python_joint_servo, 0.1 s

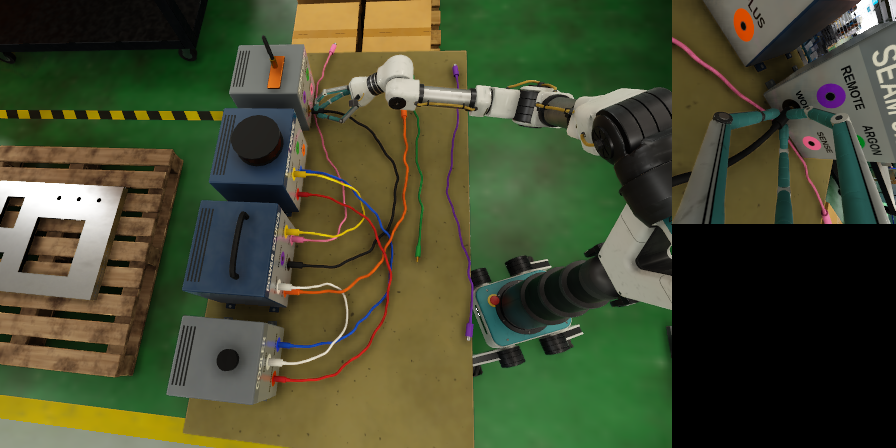R joints -14 38 31 94 44 -40 57, 512 -745 53, 81 -27 -53, -3 -91 41, 14, tips 0 -14 199, 10 5 197, -13 7 199. Torso joints 409. Base. Camera 541 16 1089, 2 -34 -94, -96 27 -12
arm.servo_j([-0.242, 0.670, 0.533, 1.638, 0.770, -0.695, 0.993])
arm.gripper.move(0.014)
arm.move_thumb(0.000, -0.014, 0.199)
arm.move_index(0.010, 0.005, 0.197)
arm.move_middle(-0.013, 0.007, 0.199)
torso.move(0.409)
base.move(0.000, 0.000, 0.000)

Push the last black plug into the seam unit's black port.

arm.servo_j([-0.230, 0.703, 0.520, 1.607, 0.827, -0.691, 0.972])
arm.gripper.move(0.000)
arm.move_thumb(-0.001, -0.002, 0.195)
arm.move_index(0.004, 0.001, 0.195)
arm.move_middle(0.002, -0.005, 0.192)
